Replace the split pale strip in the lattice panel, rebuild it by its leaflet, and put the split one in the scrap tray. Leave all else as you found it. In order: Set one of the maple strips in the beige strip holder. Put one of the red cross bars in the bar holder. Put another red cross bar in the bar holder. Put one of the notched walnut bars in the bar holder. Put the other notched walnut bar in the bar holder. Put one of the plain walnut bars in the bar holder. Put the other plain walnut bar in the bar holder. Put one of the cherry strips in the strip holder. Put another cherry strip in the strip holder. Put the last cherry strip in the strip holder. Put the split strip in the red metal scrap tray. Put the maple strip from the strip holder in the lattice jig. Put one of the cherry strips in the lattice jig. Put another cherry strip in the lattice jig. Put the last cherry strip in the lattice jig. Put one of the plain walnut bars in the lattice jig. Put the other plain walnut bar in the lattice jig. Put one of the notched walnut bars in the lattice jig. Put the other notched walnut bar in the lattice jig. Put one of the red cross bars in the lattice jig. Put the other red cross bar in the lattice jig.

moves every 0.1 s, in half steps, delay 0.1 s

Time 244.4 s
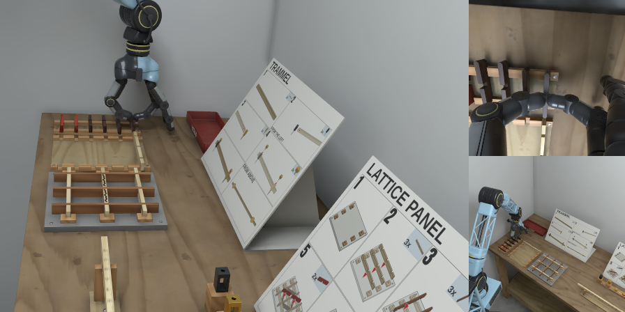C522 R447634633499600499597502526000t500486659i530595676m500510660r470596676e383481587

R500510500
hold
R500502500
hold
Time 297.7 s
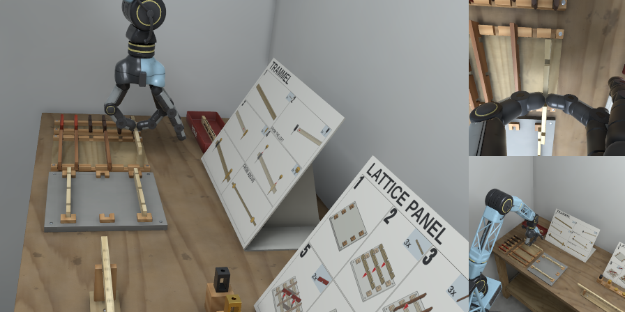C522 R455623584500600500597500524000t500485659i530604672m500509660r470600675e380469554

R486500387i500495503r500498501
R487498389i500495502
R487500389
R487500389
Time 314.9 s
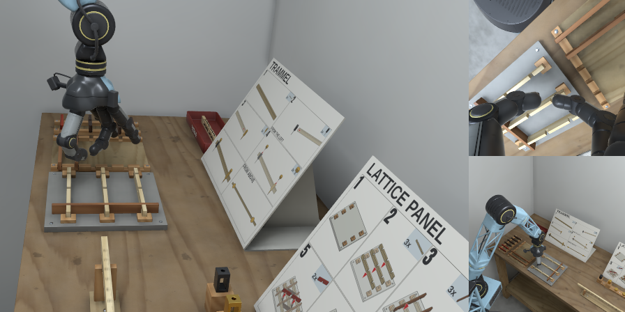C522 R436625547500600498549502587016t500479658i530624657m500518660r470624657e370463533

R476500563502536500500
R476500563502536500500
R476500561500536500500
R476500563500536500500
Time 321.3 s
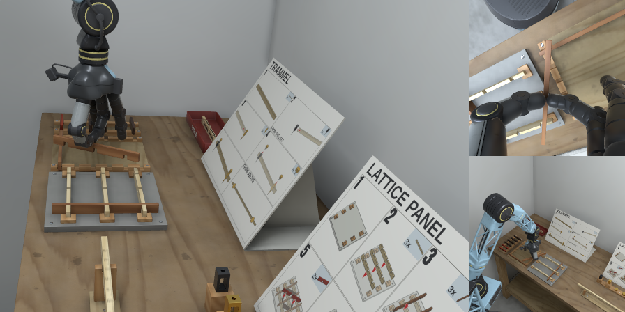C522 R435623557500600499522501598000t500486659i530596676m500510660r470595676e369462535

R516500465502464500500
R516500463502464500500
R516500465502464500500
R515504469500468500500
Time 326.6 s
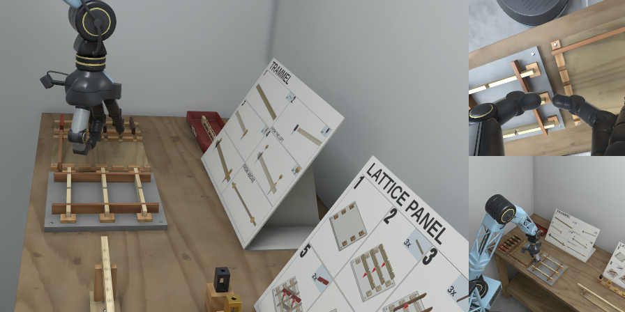C522 R434625555500600498517502599016t500479658i530624657m500518660r470625657e370463533

R475500533502536500500
R478500534502536500500
R476500535500536500500
R475500533500536500500
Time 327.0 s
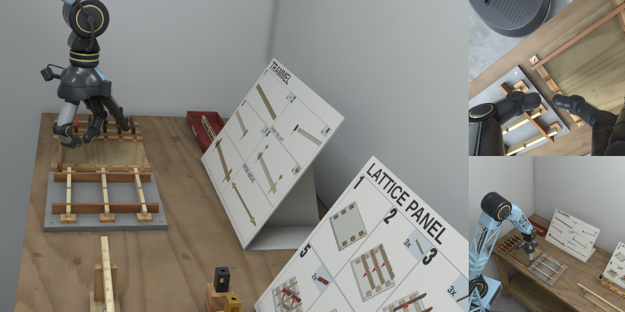C522 R429625562499600499543502590016t500479658i530624657m500518660r470625657e368461538

R475498533502536500500
R477498532502536500500
R477500532500536500500
R475502533500536500500
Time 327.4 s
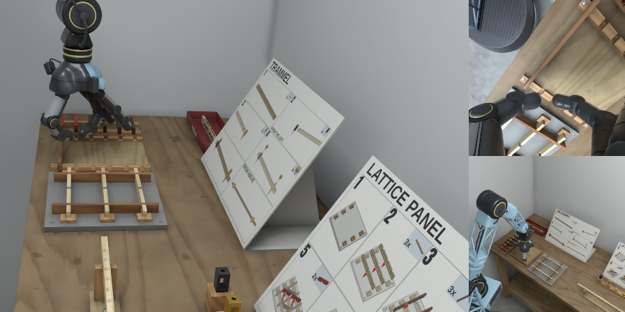C522 R424625569499600499566501575016t500479658i530624657m500518660r470625657e365460544

R475500533500536500500
R477500532502536500500
R478500534502536500500
R475500533500536500500
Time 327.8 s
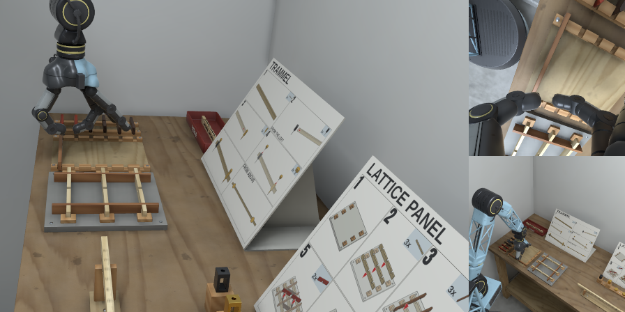C522 R418625577500600500586500551016t500479658i530624657m500518660r470625657e362459551

R475498533500536500500
R479504532500532500500
R482514525500528500500
R485524519500520500500
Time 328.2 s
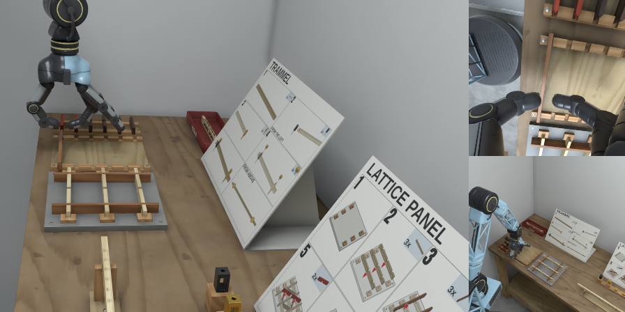C522 R414626583500600500595500531016t500479658i530624657m500518660r470625657e360458556

R492528510502510500500
R497524505502504500500
hold
hold
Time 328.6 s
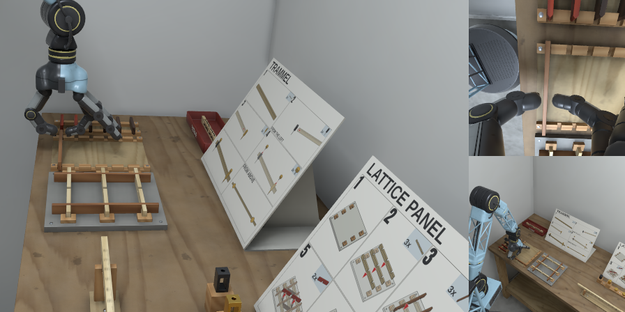C522 R412631585500600500597500523016t500479658i530624657m500518660r470625657e363460559

hold
hold
R500510500
R500520500
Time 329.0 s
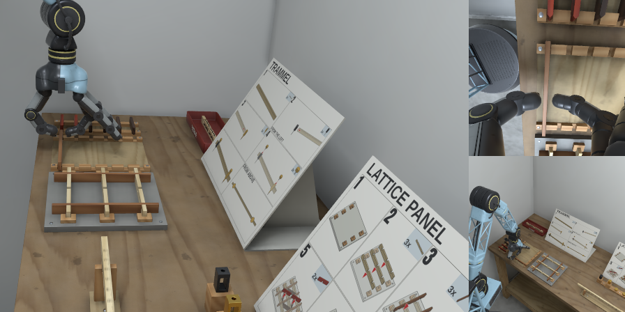C522 R412631585500600500597500524016t500479658i530624657m500518660r470625657e363460559

R500526500
R500522500
R498512498
R500504498500500498500
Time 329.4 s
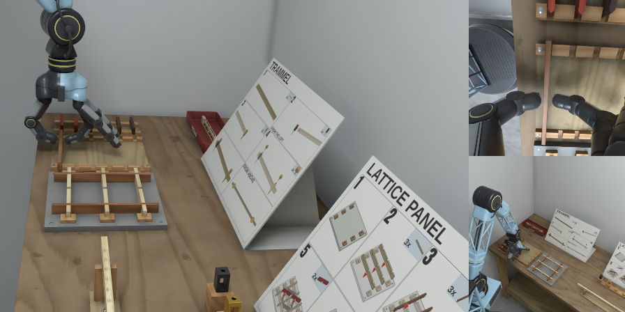C522 R412636585500600500597500524016t500479658i530624657m500518660r470625657e368463561

hold
hold
Rt500502500m500498499
Rt500505500m500494499
Rm500495500
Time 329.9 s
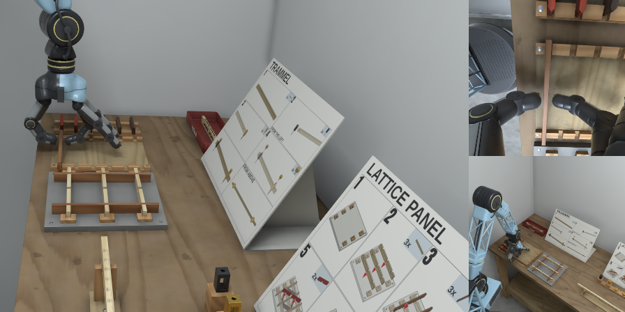C522 R412636585500600500597500524015t500479658i530624657m500518660r470625657e367463562

Rt500504500m500495500
Rt500503500m500495500
Rt500503500m500495500
Rt500504500m500495500
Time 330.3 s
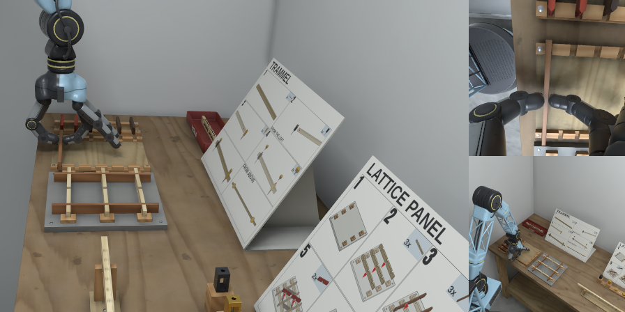C522 R412636585500600500597500524004t500484658i530624657m500512660r470625657e367463562

Rt500504500
Rt500501499m500497498r500500501
Rt500503497i500495504m500492495r500495505
R500500500t500506495i500493506m500487492r500493506
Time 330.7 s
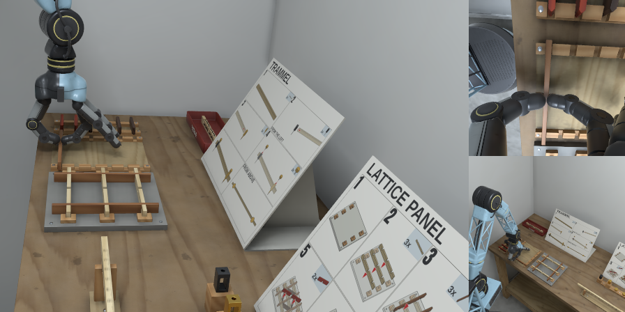C522 R412636585500600500597500524001t500486658i530624657m500510661r470625656e367463562

R500490500t500508495i500492506m500487492r500491508
R500478500t500509495i500492506m500486492r500492506
R500470500i500492506r500492506
R500470500i500492505r500492506
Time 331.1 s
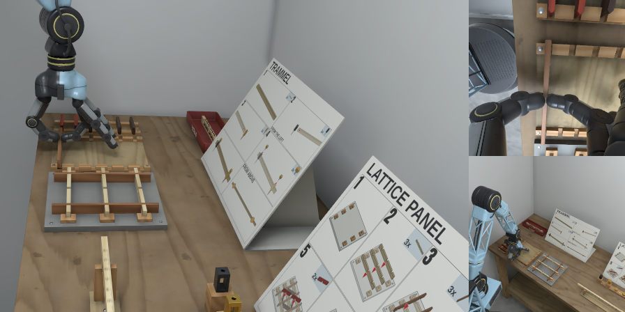C522 R412634585500600500597500524001t500485658i530616664m500509660r470616664e365462561

R500470500i500492505r500492505
R502468500i500492505r500494504
R507466491498492500500i500492505r500497502
R513468480498482500500i500492505r500496502
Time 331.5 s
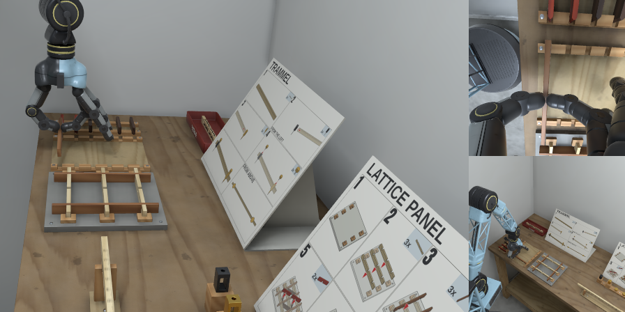C522 R412627585501600500597499524000t500485658i530606670m500509660r470606671e359459558

R518480466500474502500i500492504r500498501
R523492457500468502500
R526500453500466500500i500496502r500497501
R528500452500464500500
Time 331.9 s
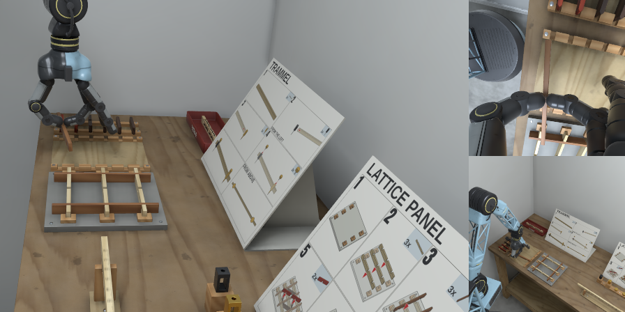C522 R416623579500600500591500541000t500485658i530597675m500509660r470604672e358457553

R528500452500464500500
R528500452500464500500i500499500m500487492r500495502
R526500453500464500500
R526500453500464500500r500495502
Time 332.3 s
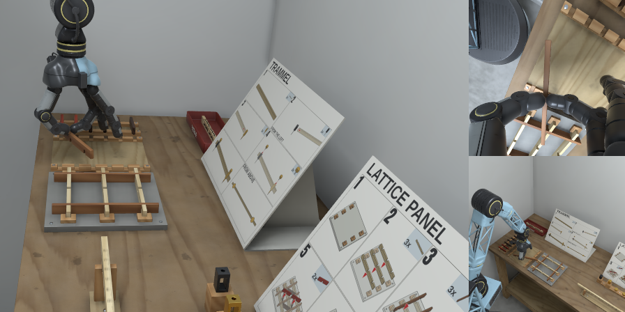C522 R422623568500600500577500564000t500485658i530595676m500509660r470600674e361458546

R526500453498464498500
R526500453498464498500
R526500453500464500500
R528500450500464500500
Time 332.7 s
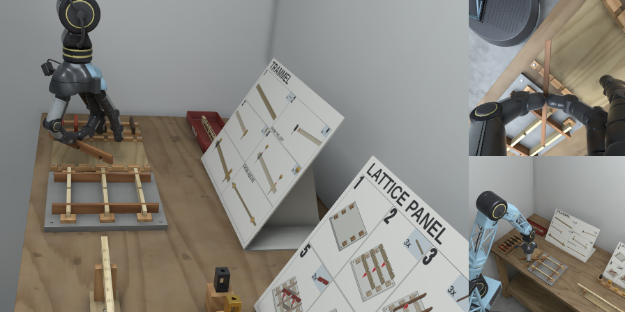C522 R428623558500600500556500583000t500485658i530595676m500509660r470595676e363459540

R528500452500464500500
R526500453500464500500e513510457
R526500453500464500500
R528500452500464498500
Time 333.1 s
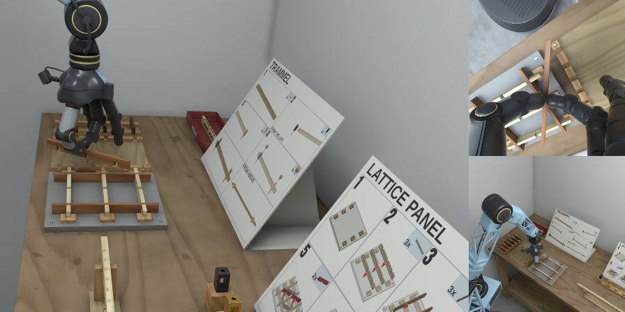C522 R433623548500600500532500595000t500485658i530595676m500509660r470595676e366461531

R527500455500464498500
R526500453500464500500
R528500450498464500500
R527500455500464500500
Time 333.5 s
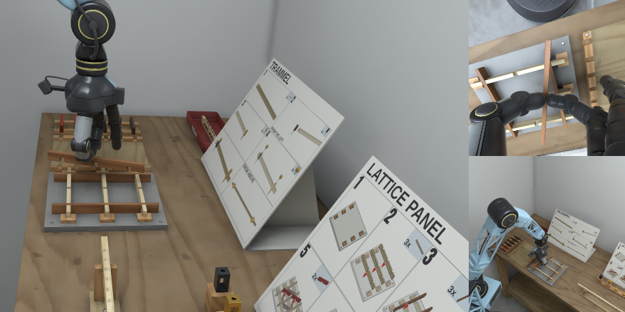C522 R440623536500600500501500600000t500485658i530595676m500509660r470595676e369464521

R523504459500468500500
R520510464500474498500
R514520477500482498500
R506526489
